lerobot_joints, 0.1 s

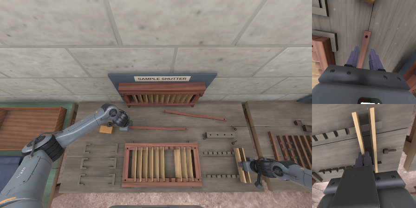R joints 25 82 -99 92 -16 -9 94, 146 -547 47, 0 0 -100, 0 -100 0, 7. L joints 37 34 -73 81 -64 -38 30, 393 197 56, 0 0 -100, 100 -1 0, 34. Torso joints 636. Base. Head 0 69. Camera 216 0 943, 36 0 -93, 0 -100 0
{"right_j1.pos": 25.4, "right_j2.pos": 82.0, "right_j3.pos": -99.4, "right_j4.pos": 91.9, "right_j5.pos": -16.4, "right_j6.pos": -9.1, "right_j7.pos": 93.8, "right_grip.pos": 7, "left_j1.pos": 36.8, "left_j2.pos": 34.0, "left_j3.pos": -72.6, "left_j4.pos": 80.7, "left_j5.pos": -63.5, "left_j6.pos": -38.1, "left_j7.pos": 29.9, "left_grip.pos": 36, "t1.pos": 635.7, "forward.pos": 0.0, "left.pos": 0.0, "turn_left.pos": 0.0, "pan.pos": -0.1, "tilt.pos": 68.8}

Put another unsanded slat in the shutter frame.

{"right_j1.pos": 26.3, "right_j2.pos": 86.2, "right_j3.pos": -98.1, "right_j4.pos": 98.1, "right_j5.pos": -18.5, "right_j6.pos": -10.4, "right_j7.pos": 94.1, "right_grip.pos": 0, "left_j1.pos": 36.8, "left_j2.pos": 34.1, "left_j3.pos": -72.6, "left_j4.pos": 80.7, "left_j5.pos": -63.6, "left_j6.pos": -38.1, "left_j7.pos": 29.9, "left_grip.pos": 36, "t1.pos": 635.8, "forward.pos": 0.1, "left.pos": 0.0, "turn_left.pos": 0.0, "pan.pos": -0.1, "tilt.pos": 68.8}
